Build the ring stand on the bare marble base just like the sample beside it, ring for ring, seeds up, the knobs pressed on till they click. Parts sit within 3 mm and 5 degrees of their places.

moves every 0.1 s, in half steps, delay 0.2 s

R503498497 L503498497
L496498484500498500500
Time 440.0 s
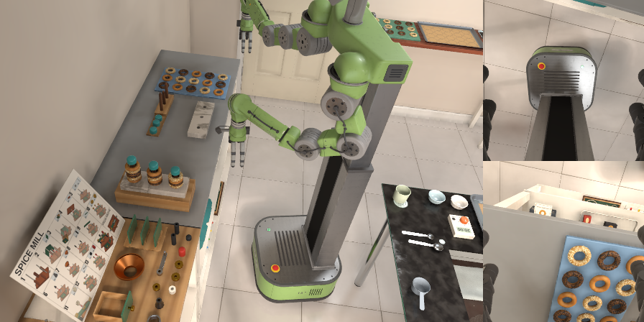C544 R522775762500600500511500401126t518426647i518574647m482574647r482426647e554724693 L515796566500600500489500599126t518574647i518426647m482426647r482574647e582749531

L490500463500494500500
L480500434500486500500
L472500410500478500500
L467498392500472500500
L470500387500468500500
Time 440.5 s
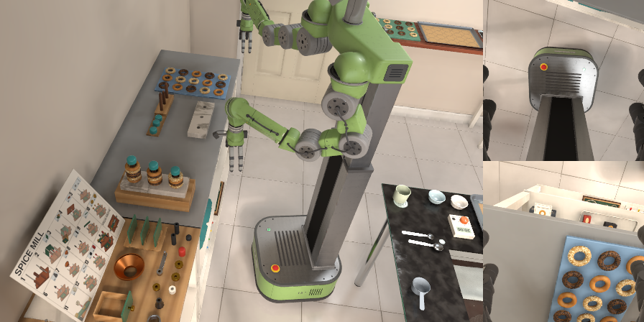C544 R522776763500600500511500401126t518426647i518574647m482574647r482426647e554724693 L512796557500600500483500598126t518574647i518426647m482426647r482574647e582749530

L475498387499464501500
L483500386499462501500
L490498388499462501500
L498500391497462500500
L505500393497460500500
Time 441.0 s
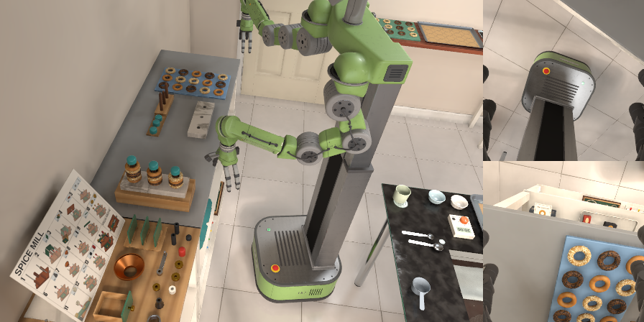C544 R522775762500600500511500401126t518426647i518574647m482574647r482426647e554724693 L505796528500600501454499589126t518574647i518426647m482426647r482574647e580749525

L510500396497460500500
L516498399499460501500
L523498401499462501500
L531500401500462500500
L537500401499460499500
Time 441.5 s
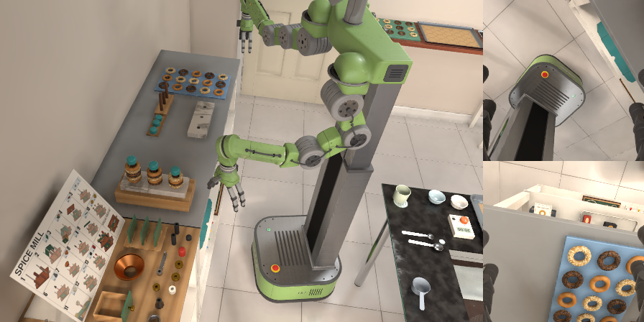C544 R522775762500600500511500401126t518426647i518574647m482574647r482426647e554724693 L507796502500600501426499568126t518574647i518426647m482426647r482574647e580749520

L543500401499460499500
L549498399497462500500
L557500399497462500500
L565500402499464499500
L571500408499468499500
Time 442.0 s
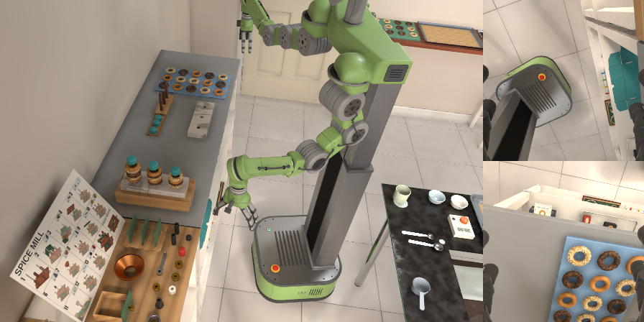C544 R522775762500600500511500401126t518426647i518574647m482574647r482426647e554724693 L517796477500600500408500539126t518574647i518426647m482426647r482574647e582750515

L572498410499472499500
L563500424499478499500
L548500443500486500500
L528500466499492501500
L513500485
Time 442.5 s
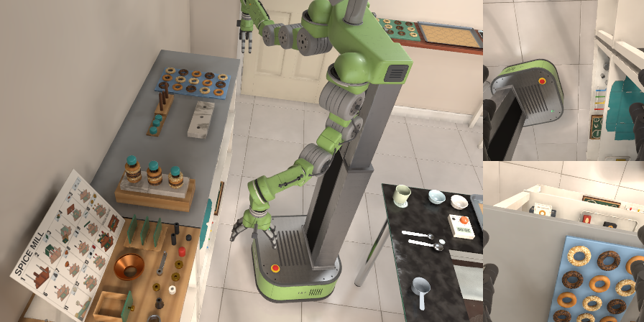C544 R522775762500600500511500401126t518426647i518574647m482574647r482426647e554724693 L534796455500600501401500514126t518574647i518426647m482426647r482574647e584749510

L504500496499500499500
hold
hold
hold
hold
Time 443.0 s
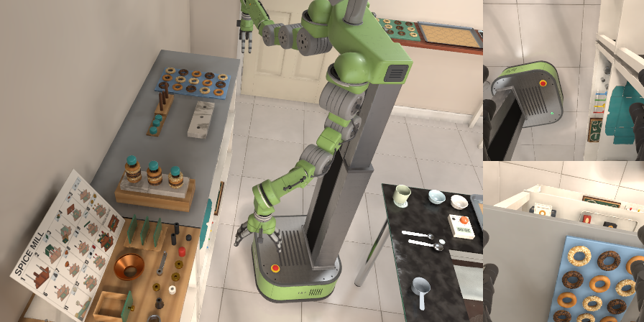C544 R522775762500600500511500401126t518426647i518574647m482574647r482426647e554724693 L536796452500600500401500512126t518574647i518426647m482426647r482574647e585749509

hold
L503500497
hold
L503500497
R503496497
hold
R503498497
R503510497e500512500 L503512497e500510500
R503526497e500530500 L503528497e501526501
R503544497e500546500 L501546499e501544501
R501548499e500548500 L501550499e500550500
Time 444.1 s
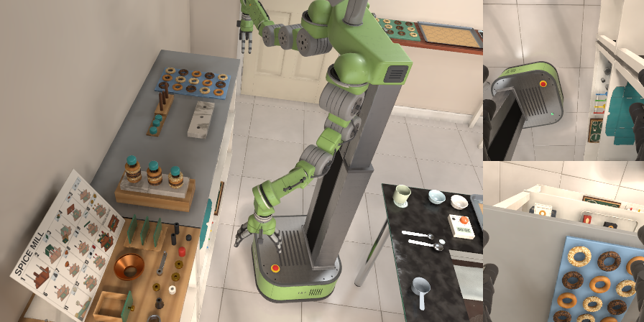C544 R522777762500600500511500401126t518426647i518574647m482574647r482426647e554725693 L537798452500600500401500512126t518574647i518426647m482426647r482574647e585750509

R500550497e500548500 L501550499e500552500
R501540499e500544500 L501542499e500546500
R503524497e500530500 L503528497e500530500
hold
hold
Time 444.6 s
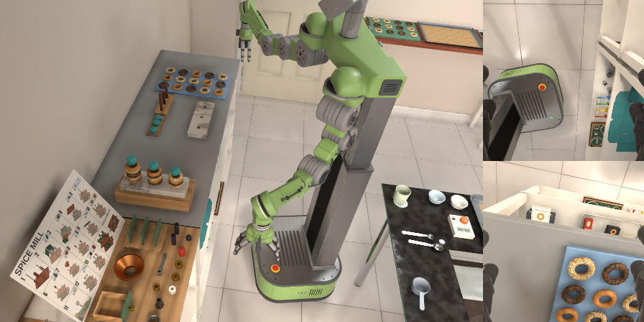C544 R522789762500600500511500401126t518426647i518574647m482574647r482426647e554737693 L536810452500600500401500512126t518574647i518426647m482426647r482574647e585762509

L501500499
hold
hold
B500499500
B501494501
B502487502
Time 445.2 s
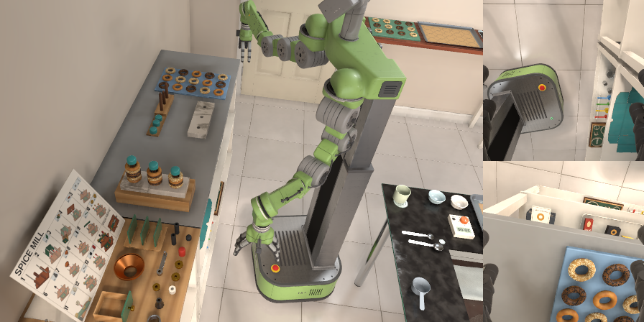C544 R522789762500600500511500401126t518426647i518574647m482574647r482426647e554738693 L537810452500600500401500512126t518574647i518426647m482426647r482574647e585763509

B503479504
B504471505
B505464507
B506458508
B507453509
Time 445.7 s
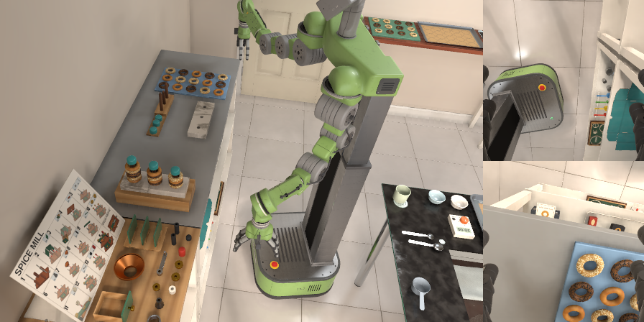C544 R519788768500600500512500401126t518426647i518574647m482574647r482426647e551738700 L536810458500600500401500511126t518574647i518426647m482426647r482574647e584763517

R503500500 B508448509
B508444510
B508441511
B509439511
B509437511
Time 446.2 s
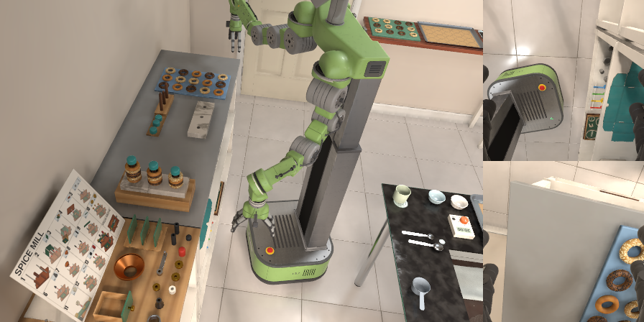C544 R506789790500600500515500401126t518426647i518574647m482574647r482426647e541738722 L533810480500600500400500508126t518574647i518426647m482426647r482574647e579763540

B509436511
B509437512
B509439512
B509441511
B508444510
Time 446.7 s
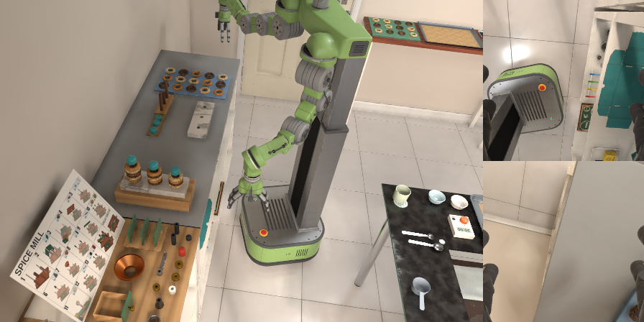C544 R489790817500600500519500402126t518426647i518574647m482574647r482426647e526738750 L529810509500600500400500504126t518574647i518426647m482426647r482574647e572763570

B508449509
B506454508
B506460507
B505465507
B504473505
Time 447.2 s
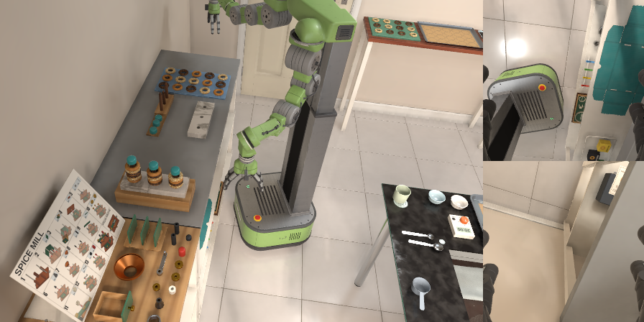C544 R473790840500600500522500402126t518426647i518574647m482574647r482426647e513739774 L524810533500600500400500501126t518574647i518426647m482426647r482574647e565763595

B502480504
B502488502
hold
hold
hold
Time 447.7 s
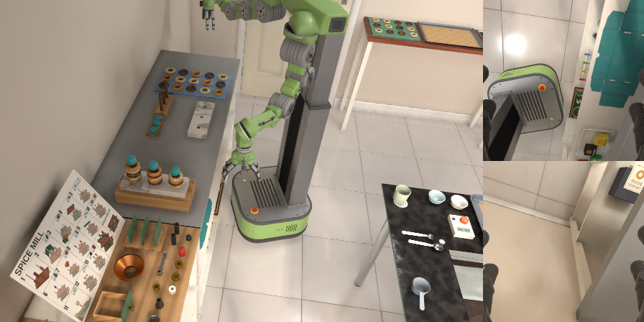C544 R466790850500600500524500403126t518426647i518574647m482574647r482426647e507739785 L521810545500600500400500499126t518574647i518426647m482426647r482574647e562763607

hold
hold
hold
hold
hold
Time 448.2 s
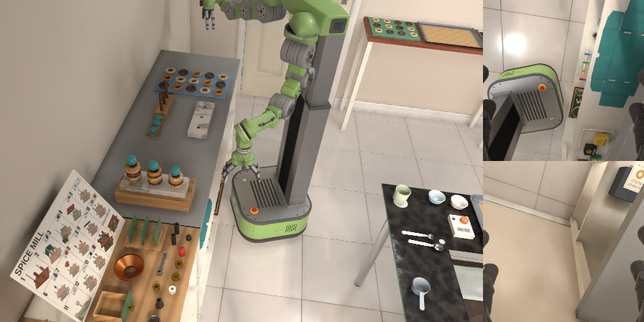C544 R466789849500600500524500403126t518426647i518574647m482574647r482426647e506738785 L521810544500600500400500499126t518574647i518426647m482426647r482574647e562763607

hold
R502496493
R496496474499498501500t500506500i500494500m500494500r500506500
R490496450496494501500t500512500i500489500m500489500r500511500
R481496423493488501500t500511500i500489500m500489500r500511500
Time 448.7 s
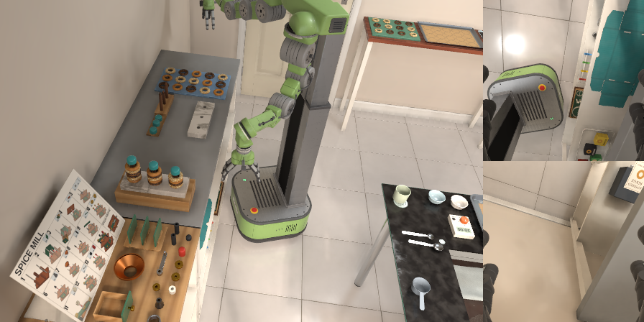C544 R466789850500600500524500403126t518426647i518574647m482574647r482426647e506739785 L521810544500600500400500499126t518574647i518426647m482426647r482574647e562763607

R475496407492484500500t500509499i500490499m500490499r500510499
R478498420492486500500t500506500i500489500m500489500r500511500
R486496443492488500500t500505500i500489500m500489500r500511500
R492496459492490500500t500505500i500488500m500488500r500512500
R495496459493492501500t500507500i500489500m500489500r500511500
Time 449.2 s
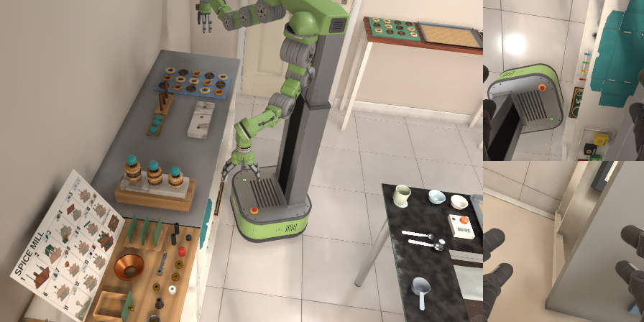C544 R461789832500600495533496406100t518442647i518557647m482557647r482443647e505750777 L521810544500600500400500499126t518574647i518426647m482426647r482574647e562763608

R492496461496492501500t500508500i500489500m500489500r500511500
R491496457496492501500t500508500i500488500m500488500r500512500
R483494434490486501500t500509500i500488500m500488500r500512500
R475494407484478501500t500509500i500488500m500488500r500512500
R470494390483472502500t500509500i500495500m500495500r500505500
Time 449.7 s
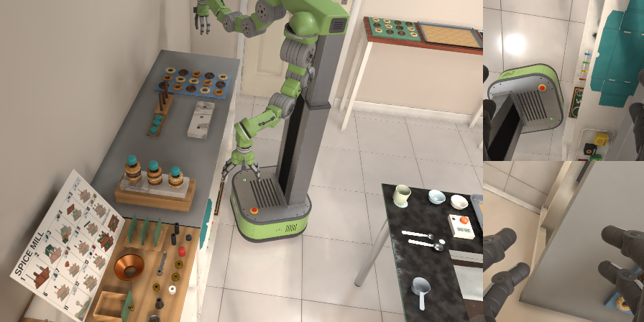C544 R458789822500600490540491409072t518452647i518540647m482540647r482460647e505749771 L521810544500600500400500499126t518574647i518426647m482426647r482574647e562763608

R470494390483470502500t500511500i500495500m500495500r500505500
R470494390482470501500t500512500
R470494390480468502500t500507499i500486497m500486497r500514497
R468494388480468502500t500501500i500499500m500499500r500501500
R468494388479468500500t500502500i500502500m500502500r500498500
